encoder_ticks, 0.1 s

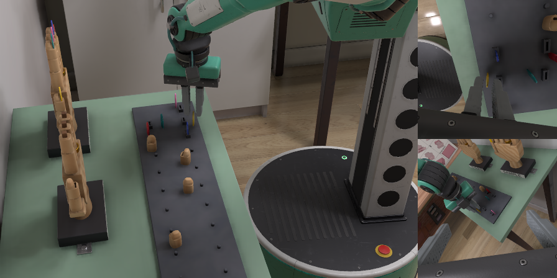R joints 89 44 -74 134 -104 50 -125, 457 7 261, 31 77 -55, 75 -56 -36, 110. L joints -51 134 33 127 97 -54 -39, 452 267 42, 0 0 -100, 97 -24 0, 14. Torso joints 548. Base. Camera 515 1314 787, -7 -78 -62, -100 9 0
3064,2552,1205,3568,862,2613,621,110,1472,3575,2419,3491,3156,1435,1609,14,548,0,0,2048

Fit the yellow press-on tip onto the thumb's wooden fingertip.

3063,2552,1205,3568,862,2613,621,110,1464,3578,2417,3490,3149,1442,1615,14,548,0,0,2048
